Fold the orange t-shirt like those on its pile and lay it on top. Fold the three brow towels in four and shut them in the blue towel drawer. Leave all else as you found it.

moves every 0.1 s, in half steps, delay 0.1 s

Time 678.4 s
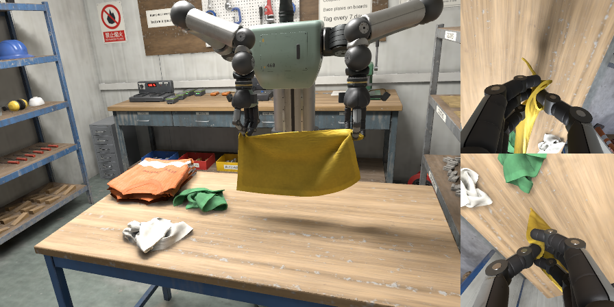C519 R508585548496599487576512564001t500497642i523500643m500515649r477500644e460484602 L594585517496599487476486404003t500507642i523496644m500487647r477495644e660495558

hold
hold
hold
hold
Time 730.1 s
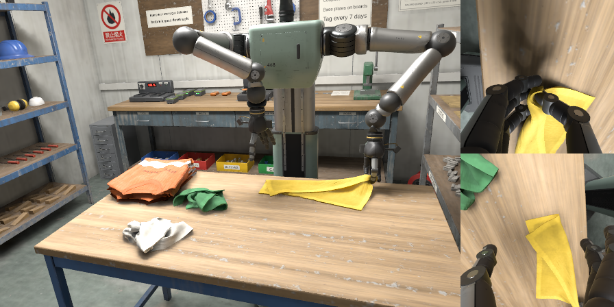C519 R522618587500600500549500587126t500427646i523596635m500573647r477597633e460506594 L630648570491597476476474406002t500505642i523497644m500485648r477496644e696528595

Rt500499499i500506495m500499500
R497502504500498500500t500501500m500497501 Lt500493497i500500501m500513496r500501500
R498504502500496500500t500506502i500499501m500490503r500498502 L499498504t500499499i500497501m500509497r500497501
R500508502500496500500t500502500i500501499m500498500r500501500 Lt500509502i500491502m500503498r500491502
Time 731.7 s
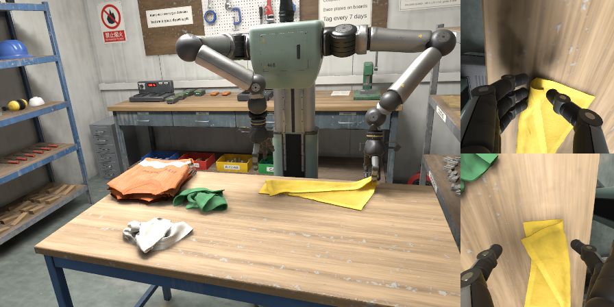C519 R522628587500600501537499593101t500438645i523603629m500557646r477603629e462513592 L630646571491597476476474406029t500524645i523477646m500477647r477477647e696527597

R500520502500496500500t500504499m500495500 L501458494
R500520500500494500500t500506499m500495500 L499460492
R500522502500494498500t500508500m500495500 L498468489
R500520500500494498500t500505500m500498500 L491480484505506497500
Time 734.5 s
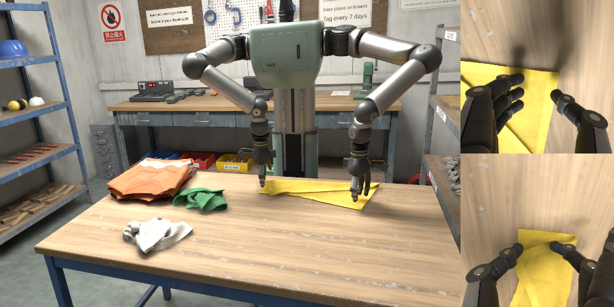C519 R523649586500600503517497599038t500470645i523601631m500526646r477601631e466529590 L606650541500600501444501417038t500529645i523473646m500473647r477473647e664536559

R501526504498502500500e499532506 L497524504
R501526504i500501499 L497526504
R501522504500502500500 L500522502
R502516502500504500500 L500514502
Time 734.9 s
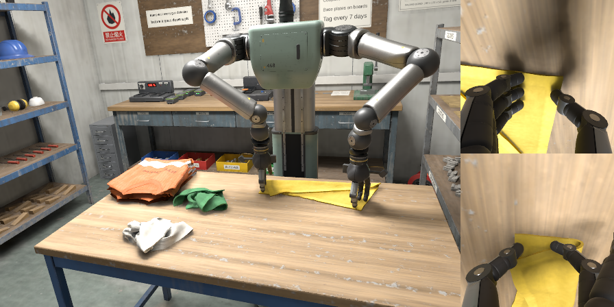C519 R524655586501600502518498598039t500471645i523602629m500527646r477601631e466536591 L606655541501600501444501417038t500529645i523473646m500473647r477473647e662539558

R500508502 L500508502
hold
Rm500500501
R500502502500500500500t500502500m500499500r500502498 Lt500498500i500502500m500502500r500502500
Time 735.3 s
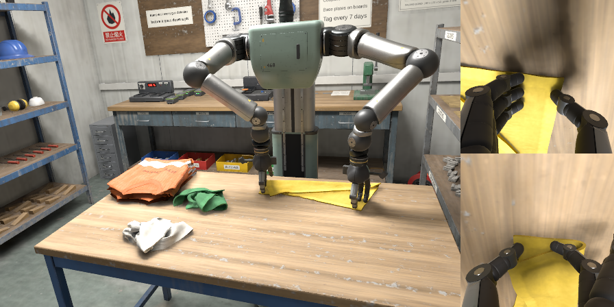C519 R524657586501600502520498598038t500471645i523602629m500527646r477601631e466537591 L606656541500600501444501417038t500528645i523473646m500473646r477473647e662540558

Rt500503499m500495499 Lt500496499
Rt500510498i500495504m500486496r500499501 Lt500490498i500505499m500505499r500505499
Rt500515496i500494505m500478493r500496503 Lt500484495i500508498m500508498r500508498
Rt500516496i500494505m500479493r500493505 Lt500485495i500508498m500509498r500509498
Rt500513496i500494505m500485495r500493506 Lt500488497i500507499m500508499r500508499
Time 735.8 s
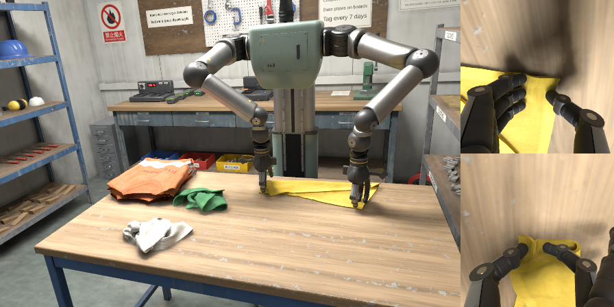C519 R524657586500600502520498598014t500480642i523598633m500512642r477598633e466538591 L606656541501600501444501417024t500519642i523478645m500478645r477477645e662540558

Rt500510498i500494505m500491498r500493505 Lt500492498i500506499m500506499r500506499
Rt500506500i500493505m500496501r500493504 Lt500494499i500505500m500505500r500505500
Rt500507499i500493504m500494499r500493504 Lt500495499i500505500m500505500r500505500
Ri500494504m500495499r500493504 Lt500496499i500504500m500504500r500505500
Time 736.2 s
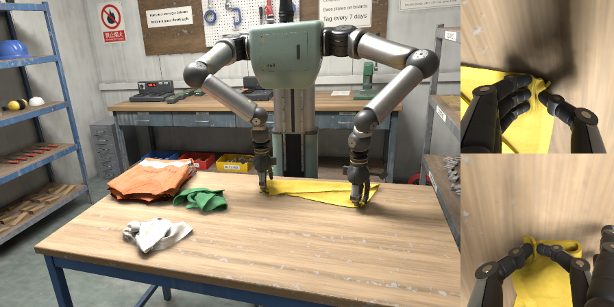C519 R524657586501600502520498598003t500485643i523591638m500506642r477589640e466538591 L606657541501600501444501417008t500510640i523484644m500484644r477484644e662540558

R498500502t500509497i500493504m500492497r500493504 Lt500496499i500504500m500504500r500505499
Ri500493504r500493504 Lt500495499i500504500m500504500
Rt500511496i500496502m500489496r500495502 Lm500504500r500504500
Rt500512496i500497502m500487495 Lt500495499i500503500m500505500
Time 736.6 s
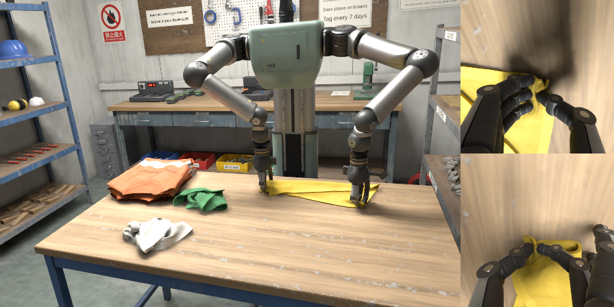C519 R524657586501600502520498598003t500486643i523583643m500506642r477581644e466538592 L606657541500600501444501417005t500509640i523488644m500486644r477488644e662540558

Rt500512495i500497501r500498501 Lt500494498r500503500
Rt500513495m500486494r500499501 Li500503500m500506499r500503500
Ri500499500 Lt500493498i500504500
Ri500498501 Lm500507499r500503500
Rm500485493 Li500503499
Rt500514494 Lt500492497i500504499m500508498r500503499
Lr500503499
Lr500503499
Lm500509498r500503499
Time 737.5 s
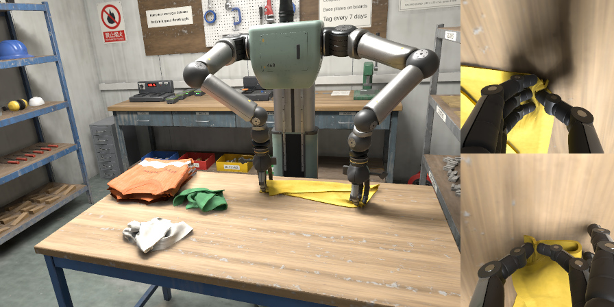C519 R524657586501600502520498598002t500486644i523578645m500506643r477578645e466538592 L606656541500600501444501417003t500507642i523492645m500487646r477492644e662540558

Lr500503499
hold
Li500504499
hold
R498496502 L500502502t500491496
R496484497 L500488500
R495470495 L498474498r500503499
R491458492 L499458494m500510497
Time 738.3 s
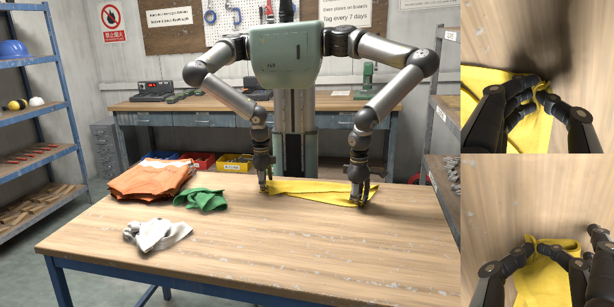C519 R523655586501600502520498598002t500487644i523578645m500507643r477578645e466537592 L606655541501600501444501417002t500507642i523494645m500487646r477493644e662539558

R490450490 L499446494t500491496
R488444490 L499442494e505468497
R488440488 L497440491r500502500
R486442485 L497440491i500503499
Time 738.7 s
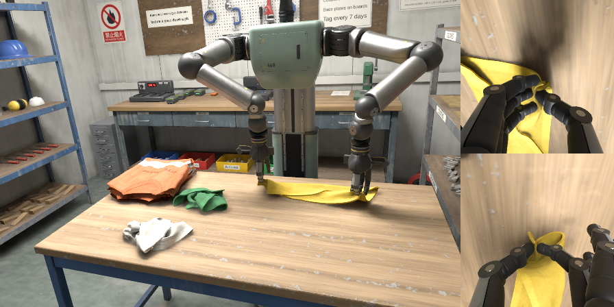C519 R521644583501600502520498598002t500487644i523578645m500507643r477578645e462529592 L606644539500600501444501417002t500507642i523494644m500487647r477494644e664534559

R487440483 L498438489
R485440481500502500500 L496438487500496498500t500491496r500502499
R486436477500504500500e488452508 L495436485500492500500m500511497
R483432470500506500500e490444508 L495430483500490500500r500502499
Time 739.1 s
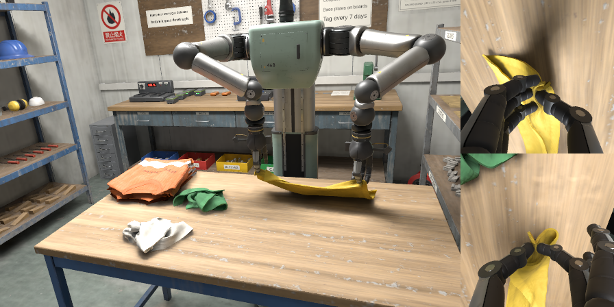C519 R518631578501600502521498598002t500487644i523578645m500507643r477578645e459520594 L605631536501600501445501416002t500506642i523495644m500487647r477495644e666528559

R482426464500506500500e488446512 L496426479500490500500t500490495
R479424462500504502500e490450512 L494424475500490500500i500503499r500502499e489452492
R477424459498504502500e494450513 L492422474500490500500e485438491
R477424457498506500500 L491420474498490500500e485434493
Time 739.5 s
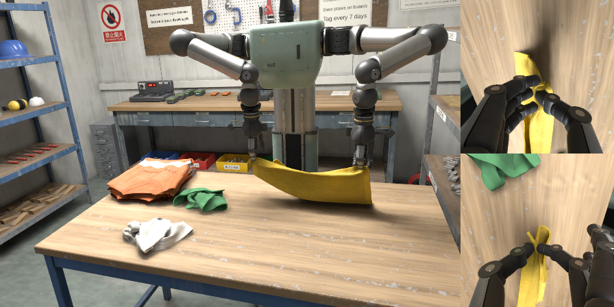C519 R515615570500600501524499597002t500487644i523578645m500507643r477578645e456508596 L604615530500600501452501412002t500506642i523495644m500487647r477495644e666520559

R479424458500506500500 L492424474500490500500e483438495
R479428460500506500500 L492426474500490500500m500512496r500502500e477440494
R483434460 L494432477500490500500e476442496
R482442464500506500500 L493440481500490500500e478450498
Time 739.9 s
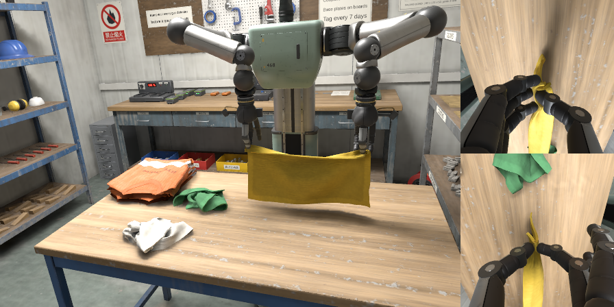C519 R510599560501600501529499596002t500487644i523578645m500507643r477578645e455497599 L603599524500600501459500409002t500506642i523495644m500487647r477496644e664506558

R487450471500506502500 L495450483498490500500e482464499
R488458477498506502500 L496458487498490500500r500502499e482468499
R492472486 L497470493500492500500e484472499
R495486495500502500500 L498484498e486484498
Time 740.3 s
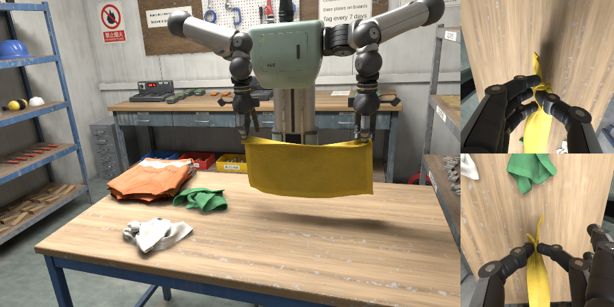C519 R508589553500600500532500595002t500487644i523578645m500507643r477578645e456491601 L602589520500600500466500406002t500506642i523496644m500487647r477496644e661497559

hold
R498498502 L498498502
hold
hold
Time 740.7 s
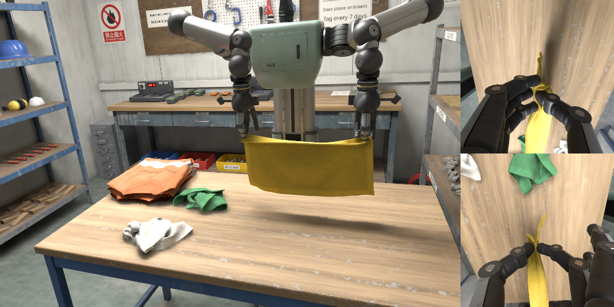C519 R507588553500600500533500594002t500487644i523578645m500507643r477578645e457491601 L602588520500600500467500406002t500506642i523496644m500487647r477496644e660495559

hold
L499498504
hold
hold
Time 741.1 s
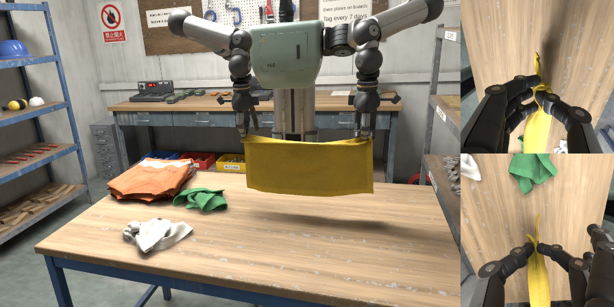C519 R507588553500600500533500594002t500487644i523578645m500507643r477578645e457490601 L602588520500600500467500406002t500506642i523496644m500487647r477496644e660495559

hold
hold
hold
hold
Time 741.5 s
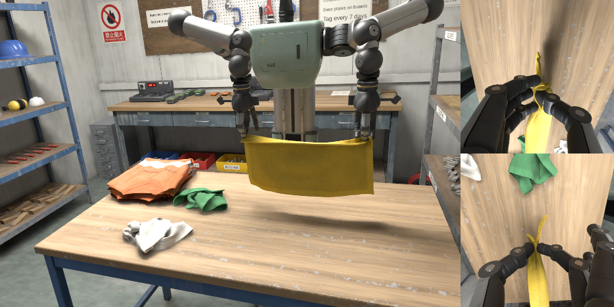C519 R507588553500600500533500594002t500487644i523578645m500507643r477578645e457490601 L602588520500600500467500406002t500506642i523496644m500487647r477496644e660495559

hold
hold
hold
hold
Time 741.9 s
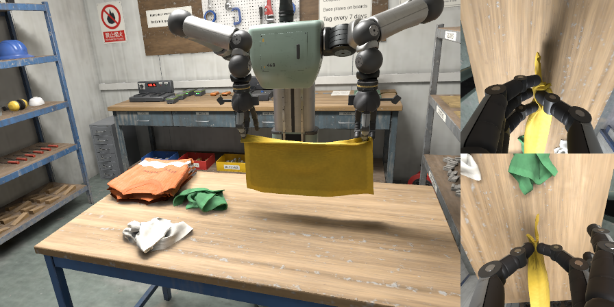C519 R507588553500600500533500594002t500487644i523578645m500507643r477578645e457491601 L602588520500600500467500406002t500506642i523496644m500487647r477496644e660495559

hold
hold
hold
hold
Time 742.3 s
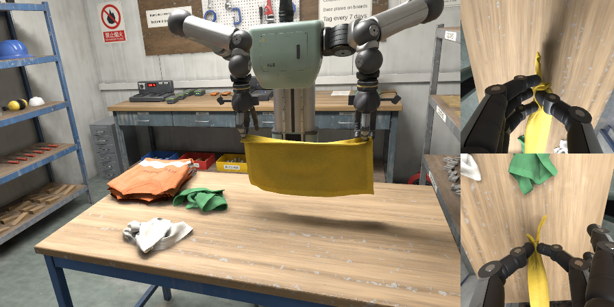C519 R507588553500600500533500594002t500487644i523578645m500507643r477578645e457491601 L602588520500600500467500406002t500506642i523496644m500487647r477496644e660495559

hold
hold
hold
hold
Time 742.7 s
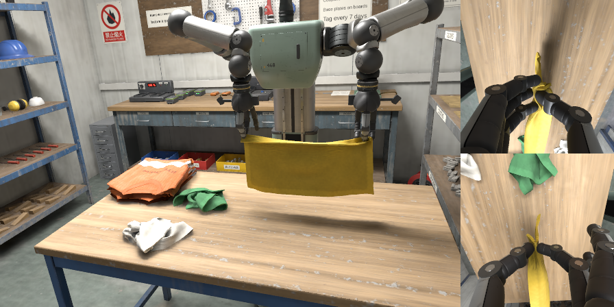C519 R507588553500600500533500594002t500487644i523578645m500507643r477578645e457491601 L602588520500600500467500406002t500506642i523496644m500487647r477496644e660495559

hold
hold
hold
hold
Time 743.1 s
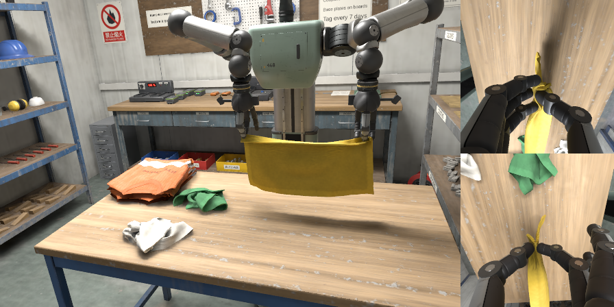C519 R507588553500600500533500594002t500487644i523578645m500507643r477578645e457491601 L602588520500600500467500406002t500506642i523496644m500487647r477496644e660495559

hold
hold
hold
hold
